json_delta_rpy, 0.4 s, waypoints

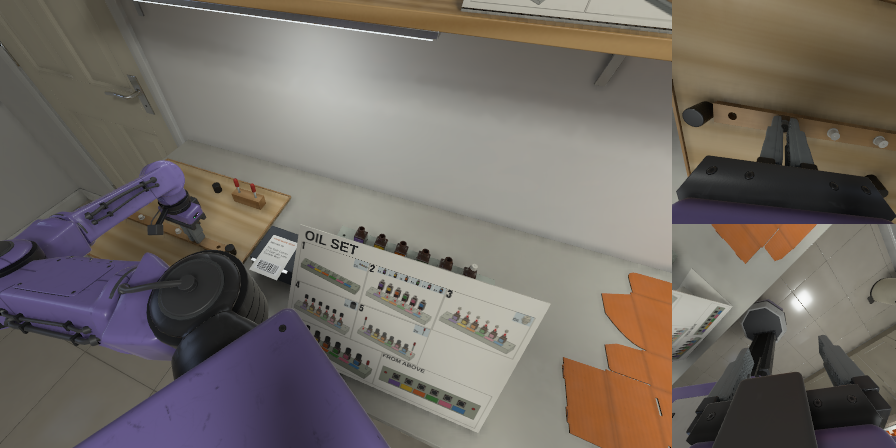R 310 -280 1242, 0 0 -100, 0 -100 0, 94. L 81 692 894, 0 -1 -100, -51 86 0, 10. Base. Head 53 50. Camera 96 62 1535, 39 51 -77, 80 -60 0

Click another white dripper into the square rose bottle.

{"right": {"position": {"x": 0.2, "y": -0.2, "z": -0.1}}, "left": {"position": {"x": 7.3, "y": -0.2, "z": 46.0}, "rotation": {"roll": 0.0, "pitch": 0.0, "yaw": -6.0}, "grip": 0.00}, "head": {"pan": -0.1, "tilt": 0.0}}
